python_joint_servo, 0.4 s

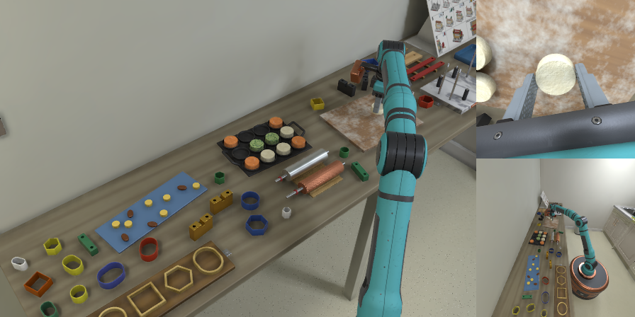R joints 72 30 65 0 85 -72, 340 -846 78, 0 0 -100, 0 100 0, 49. Camera 79 742 1181, 35 -65 -67, -88 -48 0
arm.servo_j([1.252, 0.523, 1.141, 0.001, 1.475, -1.248])
arm.gripper.move(0.049)

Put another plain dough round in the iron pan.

arm.servo_j([1.129, 0.414, 1.273, 0.001, 1.454, -1.127])
arm.gripper.move(0.048)
